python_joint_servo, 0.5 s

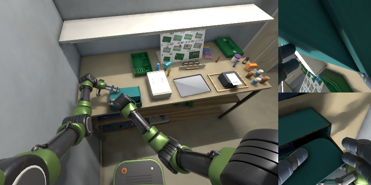R joints -39 10 89 -21 -82 -44, 538 129 916, 43 56 -71, -18 82 54, 47, tips 0 -33 146, 12 32 147, -12 32 147. L joints 7 30 51 25 -63 -129, 669 138 885, -1 -82 -57, 56 47 -68, 74, tips 0 45 146, 12 -48 147, -12 -43 147. Torso joints 716. Base. Head -4 57. Camera 103 -3 1708, 54 -4 -84, -7 -100 0
right.servo_j([-0.681, 0.176, 1.557, -0.367, -1.433, -0.763])
right.gripper.move(0.047)
right.move_thumb(0.000, -0.033, 0.146)
right.move_index(0.012, 0.032, 0.147)
right.move_middle(-0.012, 0.032, 0.147)
left.servo_j([0.123, 0.522, 0.892, 0.431, -1.105, -2.245])
left.gripper.move(0.074)
left.move_thumb(0.000, 0.045, 0.146)
left.move_index(0.012, -0.048, 0.147)
left.move_middle(-0.012, -0.043, 0.147)
torso.move(0.716)
base.move(0.000, 0.000, 0.000)
head.move(-0.070, 0.999)

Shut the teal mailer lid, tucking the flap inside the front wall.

right.servo_j([-0.694, 0.156, 1.571, -0.372, -1.429, -0.749])
right.gripper.move(0.051)
right.move_thumb(0.000, -0.036, 0.146)
left.servo_j([0.122, 0.541, 0.799, 0.442, -1.043, -2.276])
left.gripper.move(0.075)
left.move_thumb(0.000, 0.047, 0.146)
left.move_index(0.012, -0.045, 0.147)
left.move_middle(-0.012, -0.046, 0.147)
